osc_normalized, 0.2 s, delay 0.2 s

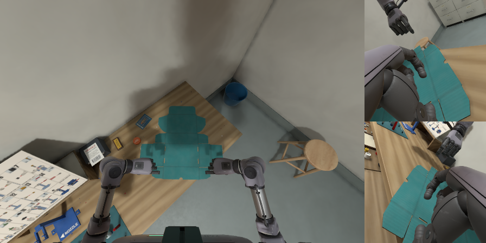R 223 -169 98, 1 21 -98, 0 98 21, 28, tips 16 17 108, 24 76 109, 5 44 74, -11 40 66, -27 37 60. L 222 166 97, 0 -21 -98, 0 98 -21, 28, tips 15 -17 108, 24 -76 109, 5 -44 74, -11 -40 66, -27 -37 60. Base. Head 0 69. Camera 216 0 851, 36 0 -93, 0 -100 0

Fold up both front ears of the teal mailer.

[-0.019, 0.047, -0.236, 0.000, 0.000, -0.014, 0.43, 0.000, 0.000, 0.000, 0.000, 0.000, 0.000, 0.000, 0.000, 0.000, 0.000, 0.000, 0.000, 0.000, 0.000, 0.000, -0.003, 0.012, -0.237, 0.000, 0.000, -0.014, 0.42, 0.000, 0.000, 0.000, 0.000, 0.000, 0.000, 0.000, 0.000, 0.000, 0.000, 0.000, 0.000, 0.000, 0.000, 0.000, 0.000, 0.000, 0.000, 0.000, 0.000]
